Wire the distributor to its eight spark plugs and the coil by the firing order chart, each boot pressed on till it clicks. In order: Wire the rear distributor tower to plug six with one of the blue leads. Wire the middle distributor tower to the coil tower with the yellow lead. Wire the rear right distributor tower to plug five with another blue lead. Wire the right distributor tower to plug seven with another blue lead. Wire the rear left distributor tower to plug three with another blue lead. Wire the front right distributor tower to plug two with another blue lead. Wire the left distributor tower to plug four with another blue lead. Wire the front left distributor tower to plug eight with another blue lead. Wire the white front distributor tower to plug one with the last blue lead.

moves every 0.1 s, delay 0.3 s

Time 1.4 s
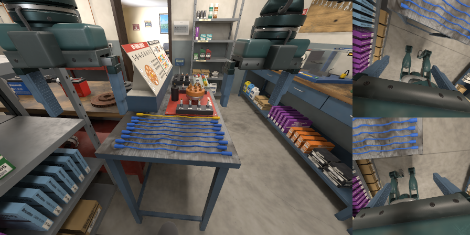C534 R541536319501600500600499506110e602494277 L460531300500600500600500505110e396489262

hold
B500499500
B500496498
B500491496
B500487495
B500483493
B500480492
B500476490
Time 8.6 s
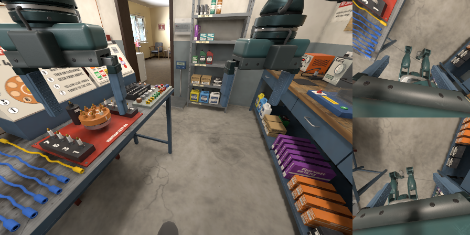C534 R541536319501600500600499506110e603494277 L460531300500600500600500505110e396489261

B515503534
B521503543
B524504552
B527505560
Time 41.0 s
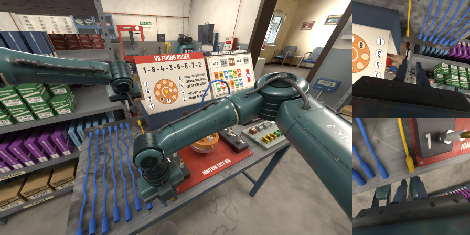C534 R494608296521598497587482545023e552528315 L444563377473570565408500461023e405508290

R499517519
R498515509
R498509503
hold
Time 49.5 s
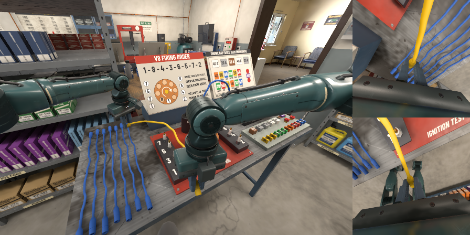C534 R513586296501600495597500525014e587520306 L443589368495600504444500417014e409529300

R501490507509505502500 L527491508496485491500
R501492508509505502500 L531492508497484491500
R502494511509505501500 L534492508498484491500
R503497516507506501500 L537492507498485490500
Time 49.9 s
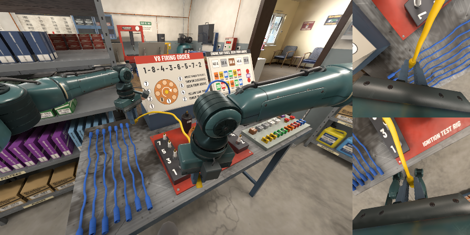C534 R514582299498600510598500518014e589515303 L453585371509600497465500406014e417531304

R504500521506507501500 L539493506498486489500e518500504
R506503527507508501500 L540494505499486488500
R507505532507509500500e503500499 L540492503500487487500
R508504536509510500500 L538492502500488486500
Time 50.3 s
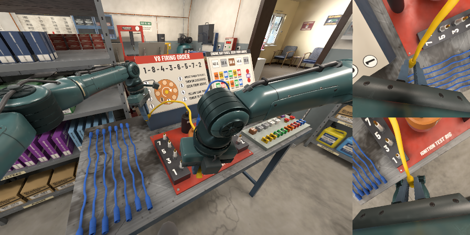C534 R514580305498598520599500511014e590514302 L467582374522597496485500401014e424532306

R509502537511509499500 L534490503501488486500
R509499535514508499500 L530488503501488487500
R508495530516507498500 L525486504501488488500
R507490525517506498500 L520486506502489489500
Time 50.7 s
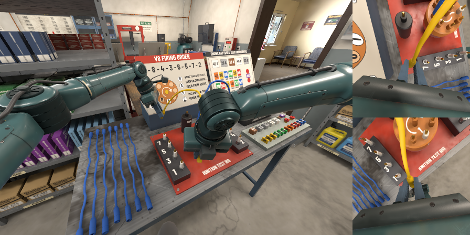C534 R518582320501595533600500496014e591514301 L484579375541591502505500400014e428533307

R506488521518505497500e493491499 L516487507502490491500
R505488519518504497500e491490500 L514488508502490492500
R505488518518504497500 L514489508503490492500
R506489520518504497500 L515491510503490492500
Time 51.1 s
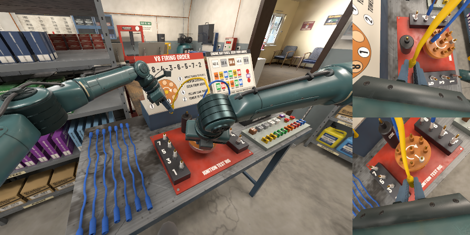C534 R521578334508582557599500485014e590512301 L495572378556582514525500403014e425534306

R507492523517503496500 L518496512503490493500e506498502
R509498528515503496500 L522504514502492495500
R509504532513503497500e493506506 L525510515502493496500
R508508530508501498500e496507505 L522515513
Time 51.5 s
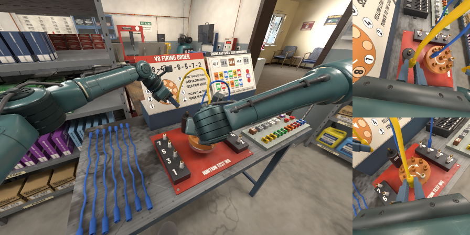C534 R524574343515563576598500480014e586511303 L502569383562574527540500408014e425533306

R506508522504500499500 L516514509501498499500
R503506511 L509508505
hold
hold
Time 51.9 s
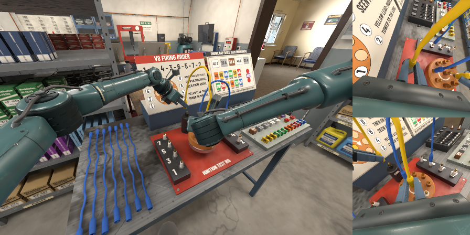C534 R527576354519552583598500478014e584513304 L511573388563571532545500411014e433536308

hold
L500500500
hold
R501500501 L500502499
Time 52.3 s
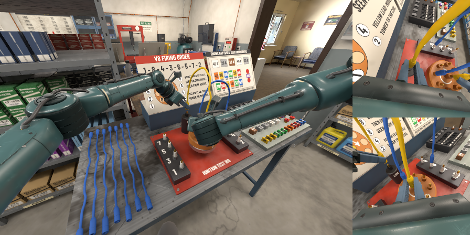C534 R527577356519551584598500478014e584515305 L512575389563571532546500411014e435537308

R503500502 L501504499
R504501502 L501505499
R502502501 L501504499
R500504500 L500504500
R499505500 L500505500
R500507500 L501507500
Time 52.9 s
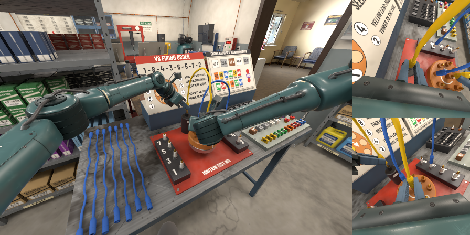C534 R528577357519551584598500478014e585515305 L513577388563571533546500411014e435538309

R500509500 L500509499
R500511500 L499512500
R500514500 L499515500
R500514501498500500500 L500516500
